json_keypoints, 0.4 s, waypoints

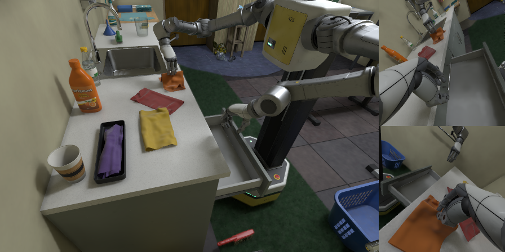R 613 -221 990, 0 2 -100, -12 99 2, 0, tips 18 47 132, 24 61 134, 7 60 133, -11 59 132. L 464 292 972, 3 -5 -100, -45 89 -5, 30, tips 15 -27 134, 25 -73 135, 6 -74 135, -11 -74 131. Base. Camera 826 815 1505, -23 -72 -66, -96 28 3
{"right": {"points": [612.8, -223.0, 1109.9, 613.7, -230.9, 989.8, 611.4, -211.0, 990.1], "thumb": [18.1, 46.5, 131.8], "index": [24.1, 61.4, 134.5], "middle": [6.7, 60.4, 133.4], "ring": [-11.1, 58.5, 131.6]}, "left": {"points": [460.7, 298.0, 1092.2, 452.5, 314.5, 971.0, 475.0, 269.9, 973.7], "thumb": [14.8, -27.4, 133.9], "index": [25.4, -73.4, 135.0], "middle": [6.4, -73.8, 135.1], "ring": [-10.8, -74.3, 131.1]}, "base": [0.0, 0.0, 0.000]}

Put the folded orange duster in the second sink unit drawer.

{"right": {"points": [612.2, -221.2, 1203.6, 612.9, -229.0, 1083.5, 610.6, -209.1, 1083.8], "thumb": [19.1, 58.8, 127.0], "index": [23.1, 51.5, 131.5], "middle": [5.7, 57.5, 133.5], "ring": [-11.1, 58.0, 131.6]}, "left": {"points": [460.5, 298.0, 1092.2, 452.3, 314.6, 971.0, 474.8, 269.9, 973.7], "thumb": [14.3, -26.9, 134.2], "middle": [6.5, -73.3, 135.4]}}
